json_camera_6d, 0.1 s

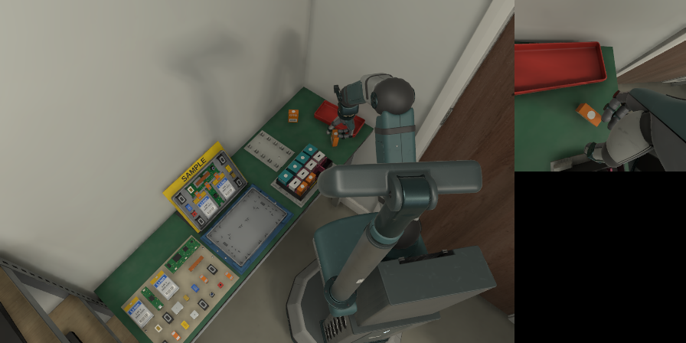R 294 -153 1483, -56 42 71, 83 26 50, 26, tips 15 34 124, 23 74 101, 5 77 107. Base. Camera 2134, -5 -49 -87
{"arm": {"position": [0.294, -0.153, 1.483], "rotation": [-0.022, -0.869, 0.494, 0.826, 0.263, 0.498], "gripper": 0.026, "thumb": [0.015, 0.034, 0.124], "index": [0.023, 0.074, 0.101], "middle": [0.005, 0.077, 0.107]}, "base": [0.000, 0.000, 0.000]}

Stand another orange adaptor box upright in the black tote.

{"arm": {"position": [0.306, -0.168, 1.497], "rotation": [-0.118, -0.865, 0.488, 0.819, 0.193, 0.540], "gripper": 0.026, "thumb": [0.015, 0.034, 0.124], "index": [0.023, 0.075, 0.101], "middle": [0.005, 0.076, 0.107]}, "base": [0.000, 0.000, 0.000]}
